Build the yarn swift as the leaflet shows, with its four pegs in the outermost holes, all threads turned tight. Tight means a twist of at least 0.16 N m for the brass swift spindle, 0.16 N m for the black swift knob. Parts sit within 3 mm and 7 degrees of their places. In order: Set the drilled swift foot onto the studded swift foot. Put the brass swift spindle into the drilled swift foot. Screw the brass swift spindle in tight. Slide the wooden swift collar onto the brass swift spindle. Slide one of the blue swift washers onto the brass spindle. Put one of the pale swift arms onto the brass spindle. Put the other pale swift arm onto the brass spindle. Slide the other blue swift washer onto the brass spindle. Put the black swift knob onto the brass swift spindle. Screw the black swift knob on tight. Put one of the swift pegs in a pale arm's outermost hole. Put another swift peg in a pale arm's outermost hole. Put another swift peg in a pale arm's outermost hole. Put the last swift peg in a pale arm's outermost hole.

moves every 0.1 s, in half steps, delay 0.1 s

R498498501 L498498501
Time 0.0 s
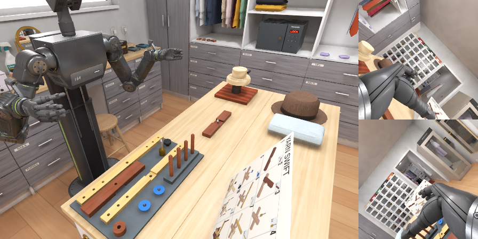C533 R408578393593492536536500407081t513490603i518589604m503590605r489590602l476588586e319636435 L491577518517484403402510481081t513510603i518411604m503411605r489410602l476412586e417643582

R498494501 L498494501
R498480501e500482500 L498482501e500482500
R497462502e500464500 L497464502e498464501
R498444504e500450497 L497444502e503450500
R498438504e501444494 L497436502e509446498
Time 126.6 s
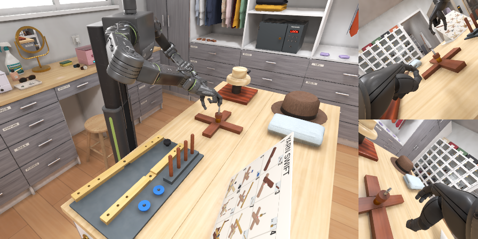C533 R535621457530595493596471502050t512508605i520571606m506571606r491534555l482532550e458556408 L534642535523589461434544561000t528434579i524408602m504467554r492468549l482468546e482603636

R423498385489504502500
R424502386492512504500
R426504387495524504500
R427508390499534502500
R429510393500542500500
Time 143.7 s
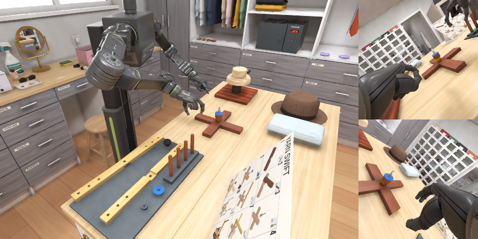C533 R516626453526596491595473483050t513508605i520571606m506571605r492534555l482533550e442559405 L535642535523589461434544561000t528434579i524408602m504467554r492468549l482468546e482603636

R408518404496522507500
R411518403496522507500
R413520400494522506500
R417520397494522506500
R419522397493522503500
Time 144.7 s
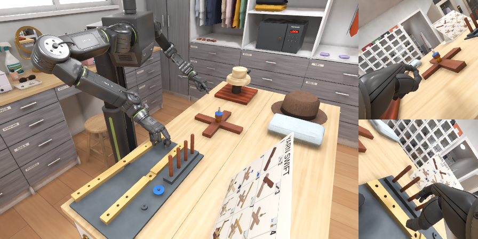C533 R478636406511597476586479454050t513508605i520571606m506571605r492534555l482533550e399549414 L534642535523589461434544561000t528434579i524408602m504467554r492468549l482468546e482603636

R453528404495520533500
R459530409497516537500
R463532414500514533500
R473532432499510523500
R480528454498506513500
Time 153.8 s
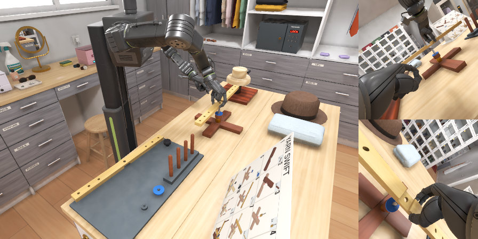C533 R545627473488598483582500443026t514520604i520559605m505559605r491536547l482535543e500538441 L535642535523589461434544561000t528434579i524408602m504467554r492468549l482468546e482603636

R497498501
hold
hold
hold
hold
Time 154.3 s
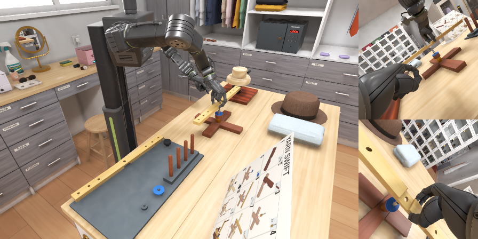C533 R545627473488598483582500443026t514520604i520559605m505559604r491536547l482535543e500538441 L535642535523589461434544561000t528434579i524408602m504467554r492468549l482468546e482603636

R497498498
Rt502529489m500487496
hold
hold
R498500499500498500500
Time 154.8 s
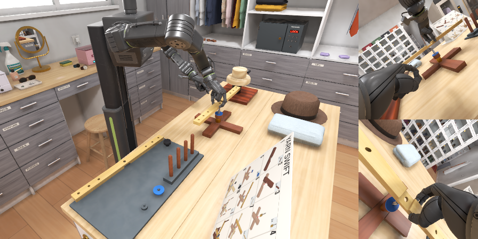C533 R545627472488598483582500443026t514520604i520559605m505559605r491536547l482535543e500538441 L535642535523589461434544561000t528434579i524408602m504467554r492468549l482468546e482603636

R498506499500494500500
R498514499501490503500
R497518498
R498516499
R498514499
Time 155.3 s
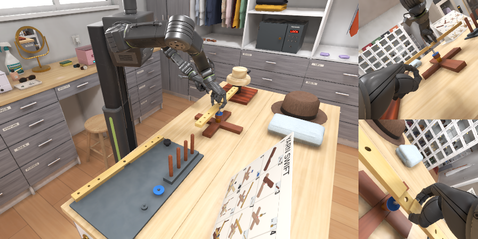C533 R545629472487598483585501447026t514520604i520559605m506559605r491536547l482535543e500539441 L535642535523589461434544561000t528434579i524408602m504467554r492468549l482468546e482603636

R498514499
R497514501
R497514501t501529489
R497510501
R498508499
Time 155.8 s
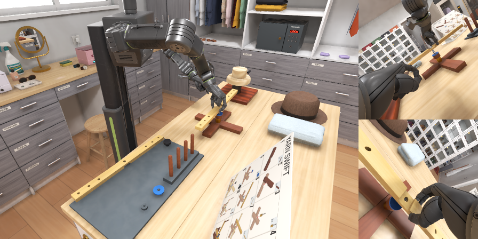C533 R545633472487598483585502447026t514520604i520559605m506559605r491536547l482535543e501542441 L535642535523589461434544561000t528434579i524408602m504467554r492468549l482468546e482603636

R498504499
R498504499
hold
hold
hold
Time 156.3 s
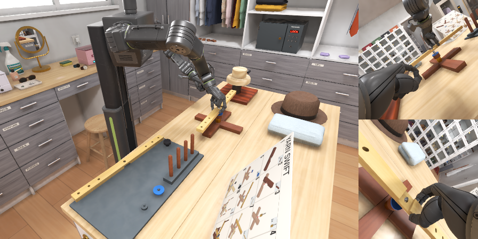C533 R545634472487598483585502447026t513520604i520559605m506559605r491536547l482535543e501543441 L535642535523589461434544561000t528434579i524408602m504467554r492468549l482468546e482603636

R499498502
R496498502
hold
hold
R494498498
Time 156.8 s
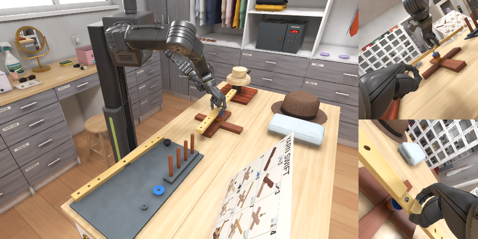C533 R545635472487598483585501447026t513520604i520559605m506559605r491536547l482535543e501543441 L535642535523589461434544561000t528434579i524408602m504467554r492468549l482468546e482603636

R495500497
R498500496
R501500498
hold
R500500500
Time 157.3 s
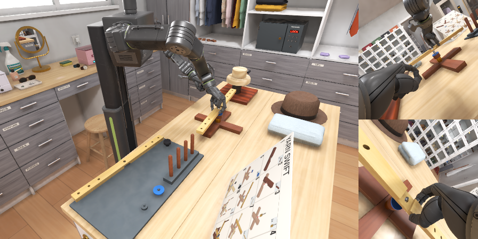C533 R545635472487598483585501447026t513520604i520559605m506559605r491536547l482535543e501543441 L535642535523589461434544561000t528434579i524408602m504467554r492468549l482468546e482603636

R497502501
hold
hold
hold
R497504501497504501500
